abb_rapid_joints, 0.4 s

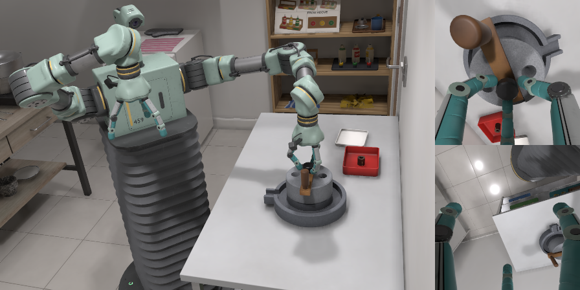R joints 125 26 -88 91 -107 134 111, 439 -108 394, 0 0 -100, 0 100 0, 142, tips 0 -82 147, 71 41 147, -71 41 147. L joints 106 50 -108 83 -111 103 -124, 548 358 154, 0 0 -100, -54 -84 0, 36, tips 0 26 147, 23 -12 147, -23 -13 147. Torso joints 371. Base. Camera 1614 -349 953, -82 32 -48, 42 90 -11
T_ROB_R: MoveAbsJ [124.7,25.8,-87.7,90.8,-107.4,134.2,110.6], vmax, fine, tool0;
T_ROB_R: g_MoveTo 142.1;
T_ROB_R: Set_thumb [0.0,-81.8,146.7];
T_ROB_R: Set_index [70.7,40.8,146.7];
T_ROB_R: Set_middle [-70.7,40.8,146.7];
T_ROB_L: MoveAbsJ [106.2,49.6,-108.2,83.0,-111.3,103.5,-123.9], vmax, fine, tool0;
T_ROB_L: g_MoveTo 36.5;
T_ROB_L: Set_thumb [0.0,26.3,146.5];
T_ROB_L: Set_index [23.2,-12.4,147.0];
T_ROB_L: Set_middle [-22.7,-12.9,146.9];
Set_torso [370.9];
Set_base [0.0,0.0,0.0];

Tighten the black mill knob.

T_ROB_L: MoveAbsJ [103.0,50.4,-102.6,83.1,-115.3,107.0,-67.9], vmax, fine, tool0;
T_ROB_L: g_MoveTo 42.3;
T_ROB_L: Set_thumb [0.0,28.7,146.5];
T_ROB_L: Set_index [25.8,-14.9,147.0];
T_ROB_L: Set_middle [-25.2,-14.6,146.8];
Set_base [0.1,0.1,0.0];
